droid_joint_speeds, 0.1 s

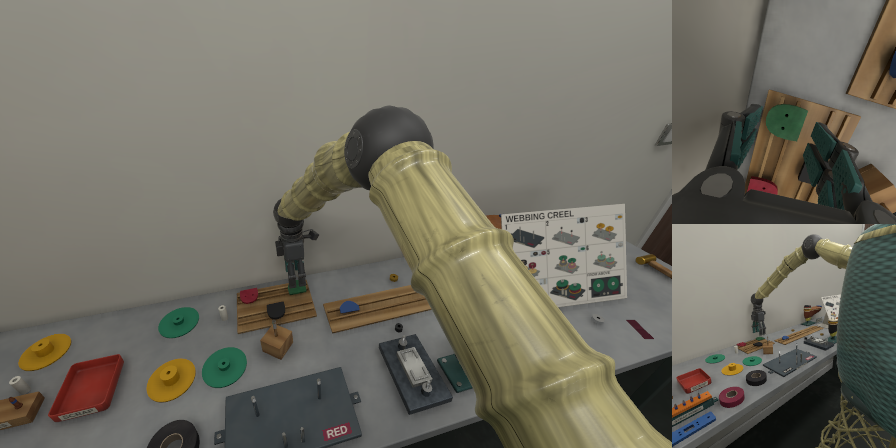R joints 115 -15 19 67 -15 -49 107, 872 116 73, 0 0 -100, -97 -25 0, 66. Torso joints 688. Base. Camera 139 -2 737, 84 -1 -54, -2 -100 0

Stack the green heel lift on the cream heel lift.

[-0.12, -0.02, -0.04, -0.05, -0.01, 0.06, -0.04, 0.41, 0.001, 0.000, 0.000, 0.00]
